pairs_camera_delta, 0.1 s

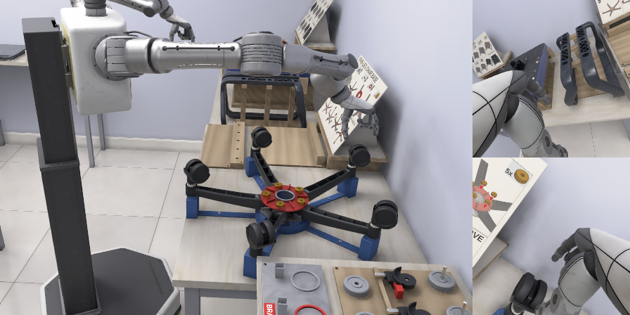R 405 -79 1518, 12 88 45, 99 -10 -8, 53, tips 11 4 134, 16 99 136, 7 47 80, -11 44 71. L -245 -508 2116, -3 89 46, -92 15 -36, 53, tips 11 -4 134, 17 -98 136, 7 -47 80, -11 -44 71. Base. Camera 1620, 4 -89 -46

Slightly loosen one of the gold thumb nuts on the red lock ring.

R: position x=+0 y=-8 z=-4 rotation rx=-0.1 ry=-0.1 rz=+0.2 grip=-1 thumb thumb_x=+0 thumb_y=+0 thumb_z=+0 index index_x=+0 index_y=-1 index_z=+0 middle middle_x=+0 middle_y=+0 middle_z=+0 ring ring_x=+0 ring_y=+0 ring_z=+0 | L: position x=+0 y=+0 z=+0 grip=+1 thumb thumb_x=-1 thumb_y=+0 thumb_z=+0 index index_x=+0 index_y=+0 index_z=+0 middle middle_x=+0 middle_y=+0 middle_z=+0 ring ring_x=+0 ring_y=+0 ring_z=+0
